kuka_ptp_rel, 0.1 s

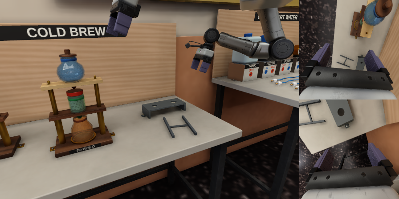R joints -27 -6 -21 133 -5 -91 155, 253 -77 215, 26 22 -94, 62 -79 -1, 94. L joints 26 70 -30 128 51 -101 -87, 411 418 408, 24 30 -92, 77 -64 -1, 94. Torso joints 508. Camera 68 888 386, 43 -84 -34, -90 -44 -3

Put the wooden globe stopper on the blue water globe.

END
